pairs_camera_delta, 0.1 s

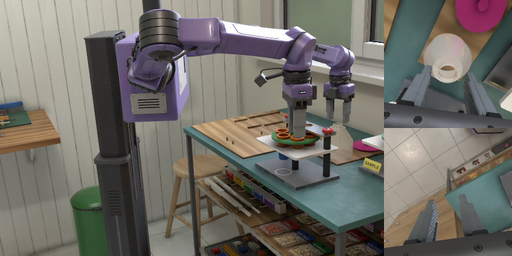R 263 5 1167, 6 95 30, -6 -29 95, 36. L 517 -37 1644, 7 95 30, 67 18 -72, 52. Base. Camera 634, -7 -95 -30

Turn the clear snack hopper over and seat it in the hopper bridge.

R: position x=+0 y=+0 z=+0 | L: position x=+1 y=+18 z=+5 | base forward=+0 left=+0 turn_left=+0.0
